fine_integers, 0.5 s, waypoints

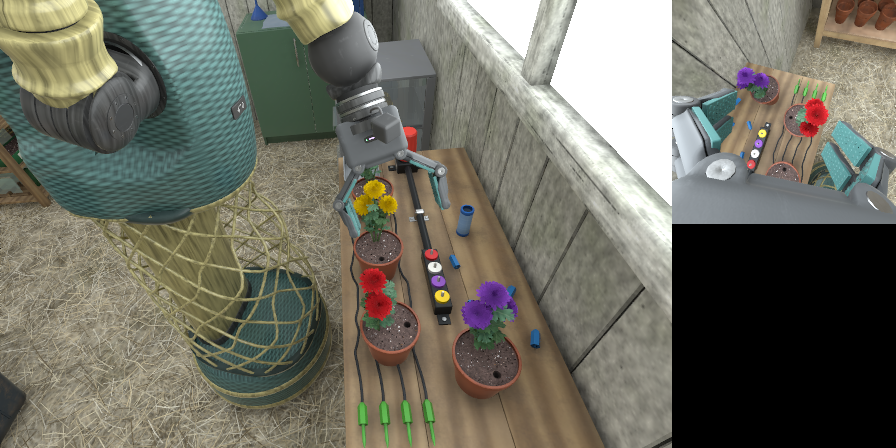R 574 -280 298, 38 -40 -84, -91 -31 -26, 112. Camera 610 -649 657, -23 67 -70, 97 24 -9
57419,-28029,29787,23179,-17854,8623,11190

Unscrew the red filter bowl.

51401,-20917,29353,18890,-24614,4433,11200
